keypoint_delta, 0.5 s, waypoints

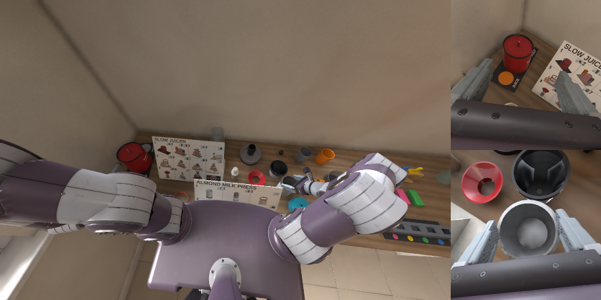R 364 807 310, -34 79 51, 83 0 55, 86. L -465 531 239, -32 53 79, 93 1 37, 94. Base. Camera 945, 0 84 54, 100 0 0

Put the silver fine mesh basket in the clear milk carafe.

R502461495509500508494500495 L500500500
